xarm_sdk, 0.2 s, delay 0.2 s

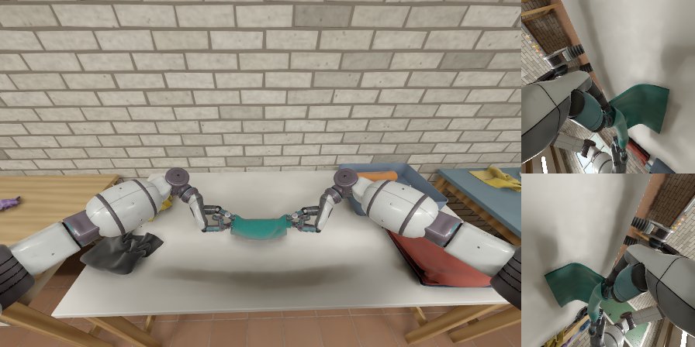R 624 -116 921, 10 96 -27, -88 -5 -48, 0, tips 17 48 154, 25 67 156, 9 55 81. L 624 111 922, 8 -96 -27, 88 -6 47, 0, tips 17 -47 153, 25 -67 154, 9 -56 81. Base. Head 0 38. Camera 176 0 1501, 79 0 -62, 0 -100 0
right.set_servo_cartesian([623.7, -116.1, 921.3, -119.4, 56.9, -30.9])
right.set_gripper_position(0)
right.move_thumb(17.4, 48.2, 154.0)
right.move_index(25.1, 67.0, 155.8)
right.move_middle(8.8, 55.1, 80.9)
left.set_servo_cartesian([624.2, 110.9, 921.6, 120.1, 56.8, 30.8])
left.set_gripper_position(0)
left.move_thumb(17.1, -47.1, 152.7)
left.move_index(24.9, -66.6, 153.6)
left.move_middle(8.7, -55.6, 80.9)
base.move(0.0, 0.0, 0.0)
head.move(-0.1, 38.0)

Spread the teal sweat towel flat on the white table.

right.set_servo_cartesian([598.9, -117.2, 892.2, -123.9, 56.3, -34.8])
right.move_thumb(22.1, 59.3, 151.1)
right.move_index(26.2, 58.5, 153.3)
right.move_middle(8.8, 55.2, 80.9)
left.set_servo_cartesian([598.7, 111.1, 893.3, 123.5, 56.3, 33.7])
left.move_thumb(22.0, -51.5, 151.4)
left.move_index(25.6, -65.2, 153.6)
left.move_middle(8.7, -55.6, 80.8)
